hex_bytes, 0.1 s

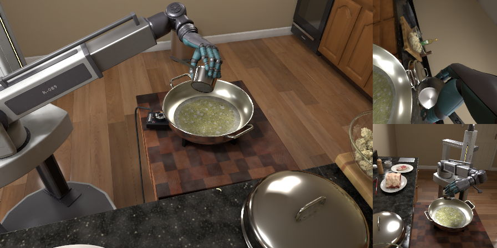R 61 515 768, -2 74 -68, 78 -42 -47, 72, tips 15 2 123, 21 91 122, 4 88 123, -12 84 120, -28 84 106. Camera 737, 0 69 73, 100 0 0

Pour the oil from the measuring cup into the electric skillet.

7FF7EE80B8778AF84661D800800800800800800800800800800800800800800800
